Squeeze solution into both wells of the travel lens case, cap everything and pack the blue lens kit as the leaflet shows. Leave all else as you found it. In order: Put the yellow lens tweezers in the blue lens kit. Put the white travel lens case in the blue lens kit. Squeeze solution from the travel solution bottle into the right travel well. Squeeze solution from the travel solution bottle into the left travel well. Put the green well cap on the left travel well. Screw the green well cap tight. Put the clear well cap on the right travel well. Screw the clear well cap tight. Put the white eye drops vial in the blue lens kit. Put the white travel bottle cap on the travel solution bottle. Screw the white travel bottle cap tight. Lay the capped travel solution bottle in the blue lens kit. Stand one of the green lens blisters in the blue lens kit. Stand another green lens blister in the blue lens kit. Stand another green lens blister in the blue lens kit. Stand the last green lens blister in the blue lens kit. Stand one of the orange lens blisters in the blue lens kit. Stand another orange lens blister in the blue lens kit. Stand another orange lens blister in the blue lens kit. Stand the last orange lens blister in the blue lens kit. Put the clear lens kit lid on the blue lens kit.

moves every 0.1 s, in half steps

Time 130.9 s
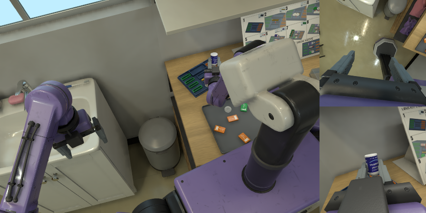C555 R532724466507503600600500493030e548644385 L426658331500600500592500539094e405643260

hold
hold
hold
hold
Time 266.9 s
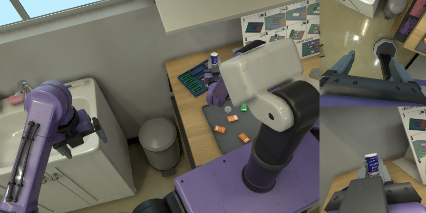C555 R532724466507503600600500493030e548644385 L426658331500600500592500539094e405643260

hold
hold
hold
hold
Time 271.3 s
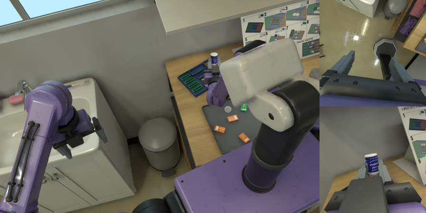C555 R532724466507503600600500493030e548644385 L426658331500600500592500539094e405643260

hold
hold
hold
hold
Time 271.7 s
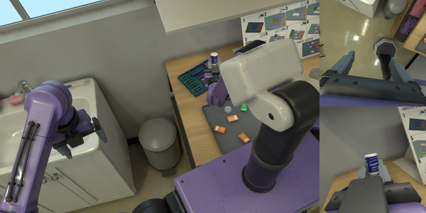C555 R532724466507503600600500493030e548644385 L426658331500600500592500539094e405643260

hold
hold
hold
hold
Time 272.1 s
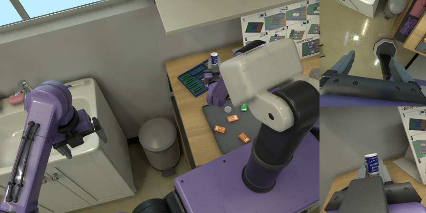C555 R532724466507503600600500493030e548644385 L426658331500600500592500539094e405643260

hold
hold
hold
hold
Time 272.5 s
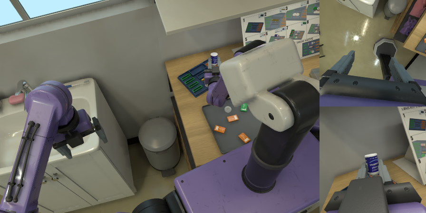C555 R532724466507503600600500493030e548644385 L426658331500600500592500539094e405643260

hold
hold
hold
hold
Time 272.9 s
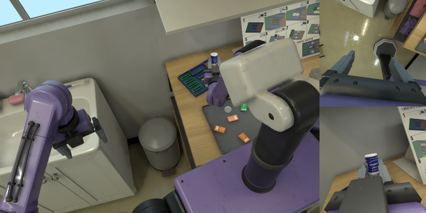C555 R532724466507503600600500493030e548644385 L426658331500600500592500539094e405643260

hold
hold
hold
hold
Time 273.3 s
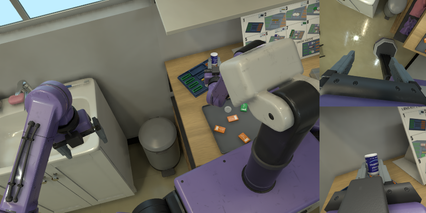C555 R532724466507503600600500493030e548644385 L426658331500600500592500539094e405643260

hold
hold
hold
hold
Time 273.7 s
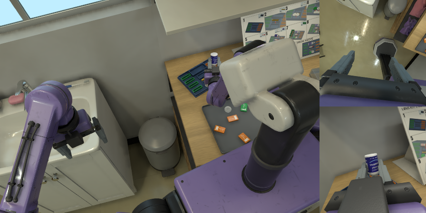C555 R532724466507503600600500493030e548644385 L426658331500600500592500539094e405643260

hold
hold
hold
hold
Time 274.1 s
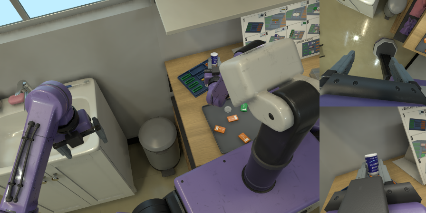C555 R532724466507503600600500493030e548644385 L426658331500600500592500539094e405643260

hold
hold
hold
hold
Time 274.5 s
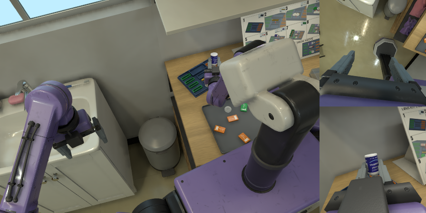C555 R532724466507503600600500493030e548644385 L426658331500600500592500539094e405643260

hold
hold
hold
hold
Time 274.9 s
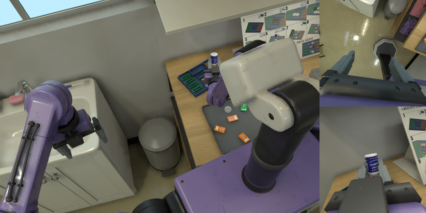C555 R532724466507503600600500493030e548644385 L426658331500600500592500539094e405643260

hold
hold
hold
hold
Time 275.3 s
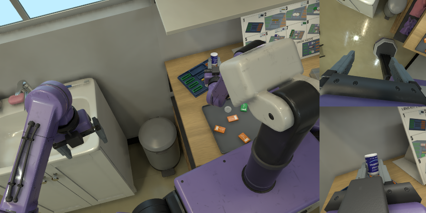C555 R532724466507503600600500493030e548644385 L426658331500600500592500539094e405643260

hold
hold
hold
hold
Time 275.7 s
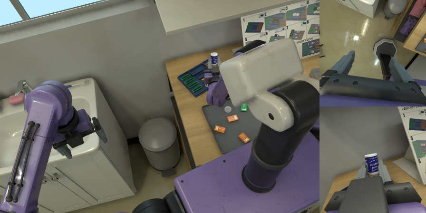C555 R532724466507503600600500493030e548644385 L426658331500600500592500539094e405643260

hold
hold
hold
hold
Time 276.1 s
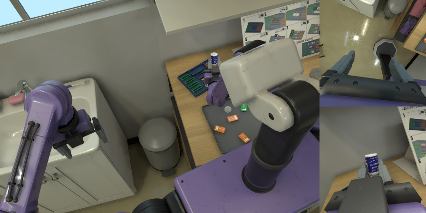C555 R532724466507503600600500493030e548644385 L426658331500600500592500539094e405643260

hold
hold
hold
hold
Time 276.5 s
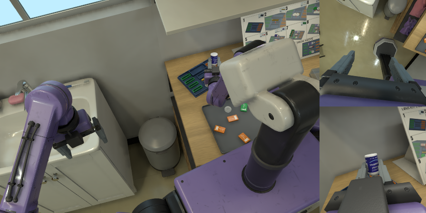C555 R532724466507503600600500493030e548644385 L426658331500600500592500539094e405643260

hold
hold
hold
hold
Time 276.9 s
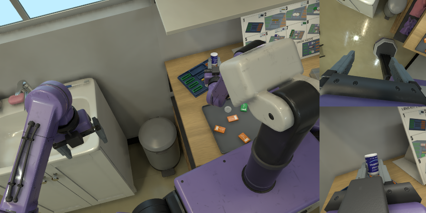C555 R532724466507503600600500493030e548644385 L426658331500600500592500539094e405643260

hold
hold
hold
hold
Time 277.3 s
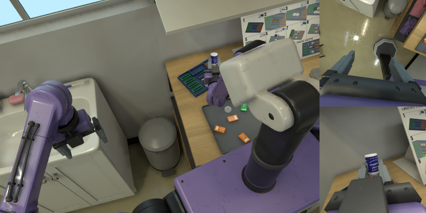C555 R532724466507503600600500493030e548644385 L426658331500600500592500539094e405643260

hold
hold
hold
hold
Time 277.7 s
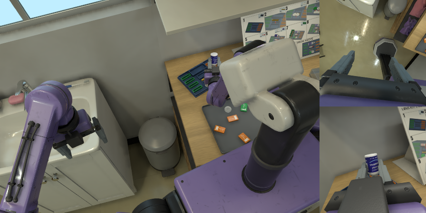C555 R532724466507503600600500493030e548644385 L426658331500600500592500539094e405643260

hold
hold
hold
hold
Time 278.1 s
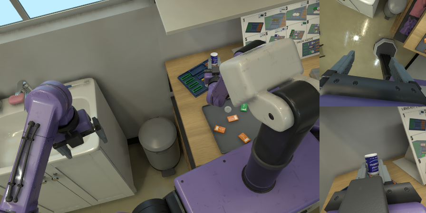C555 R532724466507503600600500493030e548644385 L426658331500600500592500539094e405643260

hold
hold
hold
hold
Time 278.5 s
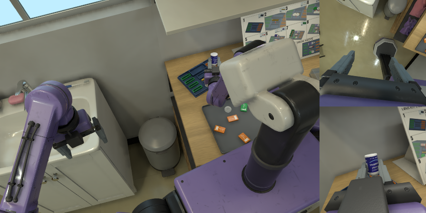C555 R532724466507503600600500493030e548644385 L426658331500600500592500539094e405643260

hold
hold
hold
hold
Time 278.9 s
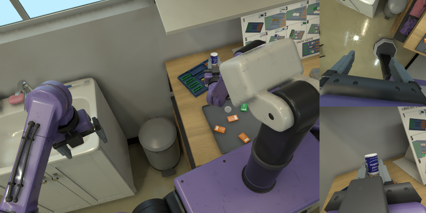C555 R532724466507503600600500493030e548644385 L426658331500600500592500539094e405643260

hold
hold
hold
hold
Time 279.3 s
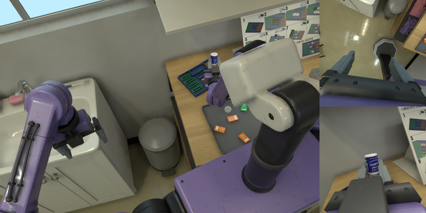C555 R532724466507503600600500493030e548644385 L426658331500600500592500539094e405643260

hold
hold
hold
hold
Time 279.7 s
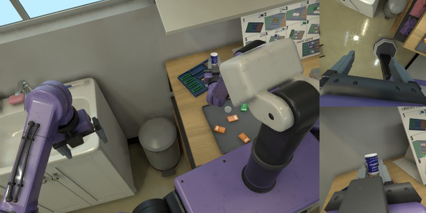C555 R532724466507503600600500493030e548644385 L426658331500600500592500539094e405643260

hold
hold
hold
hold
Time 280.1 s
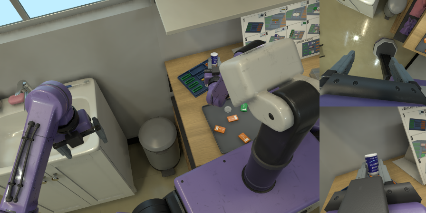C555 R532724466507503600600500493030e548644385 L426658331500600500592500539094e405643260

hold
hold
hold
hold
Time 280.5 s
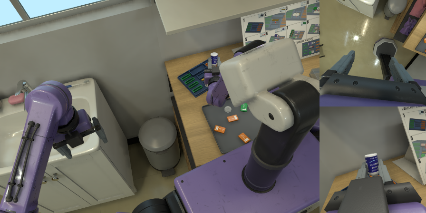C555 R532724466507503600600500493030e548644385 L426658331500600500592500539094e405643260

hold
hold
hold
hold
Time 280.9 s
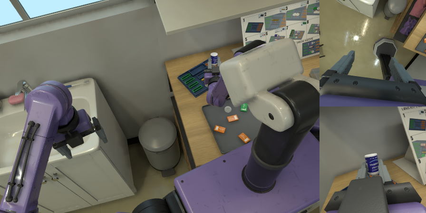C555 R532724466507503600600500493030e548644385 L426658331500600500592500539094e405643260

hold
hold
hold
hold
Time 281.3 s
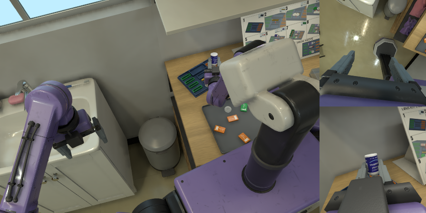C555 R532724466507503600600500493030e548644385 L426658331500600500592500539094e405643260

hold
hold
hold
hold
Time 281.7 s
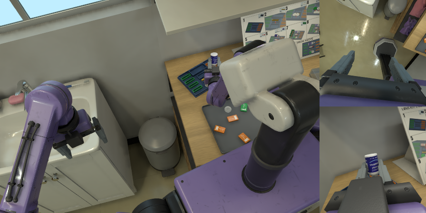C555 R532724466507503600600500493030e548644385 L426658331500600500592500539094e405643260

hold
hold
hold
hold
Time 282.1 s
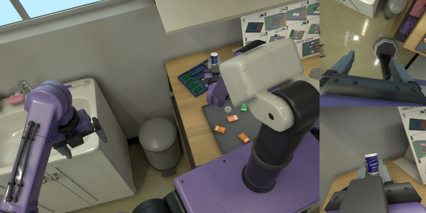C555 R532724466507503600600500493030e548644385 L426658331500600500592500539094e405643260

hold
hold
hold
hold
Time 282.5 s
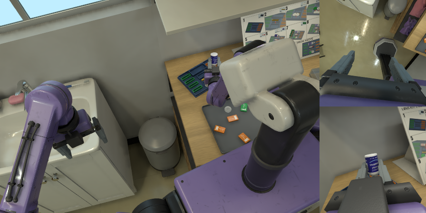C555 R532724466507503600600500493030e548644385 L426658331500600500592500539094e405643260

hold
hold
hold
hold
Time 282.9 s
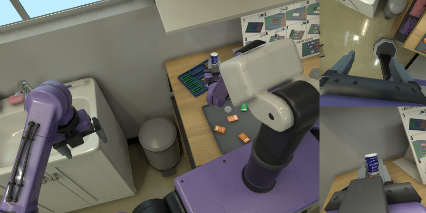C555 R532724466507503600600500493030e548644385 L426658331500600500592500539094e405643260

hold
hold
hold
hold
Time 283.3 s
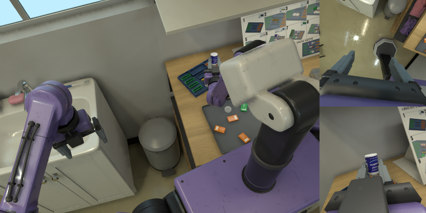C555 R532724466507503600600500493030e548644385 L426658331500600500592500539094e405643260

hold
hold
hold
hold
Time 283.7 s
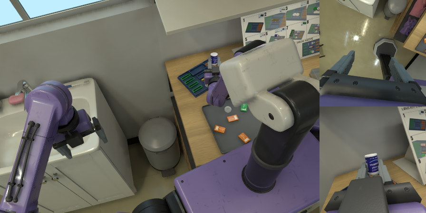C555 R532724466507503600600500493030e548644385 L426658331500600500592500539094e405643260

hold
hold
hold
hold
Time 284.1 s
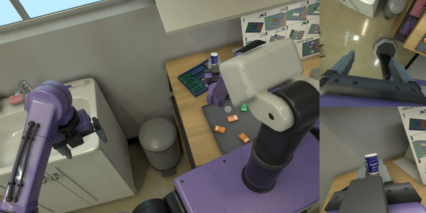C555 R532724466507503600600500493030e548644385 L426658331500600500592500539094e405643260

hold
hold
hold
hold
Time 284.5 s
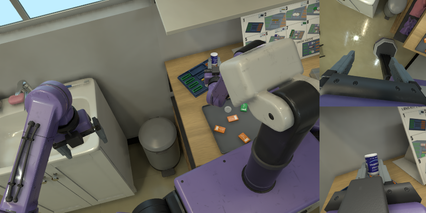C555 R532724466507503600600500493030e548644385 L426658331500600500592500539094e405643260

hold
hold
hold
hold
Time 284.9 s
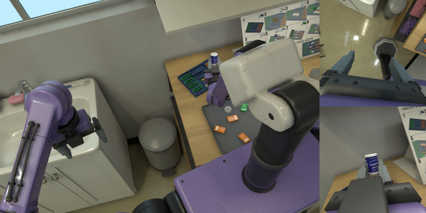C555 R532724466507503600600500493030e548644385 L426658331500600500592500539094e405643260

hold
hold
hold
hold
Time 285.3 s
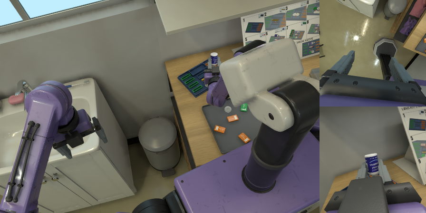C555 R532724466507503600600500493030e548644385 L426658331500600500592500539094e405643260

hold
hold
hold
hold
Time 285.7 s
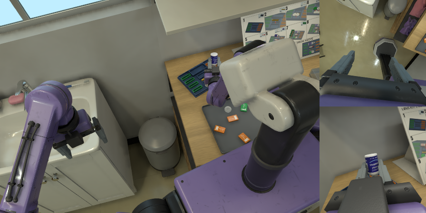C555 R532724466507503600600500493030e548644385 L426658331500600500592500539094e405643260

hold
hold
hold
hold
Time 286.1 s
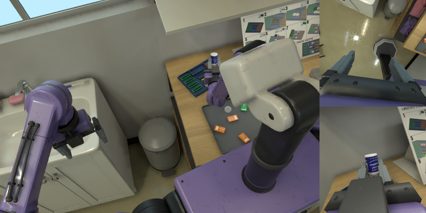C555 R532724466507503600600500493030e548644385 L426658331500600500592500539094e405643260

hold
hold
hold
hold
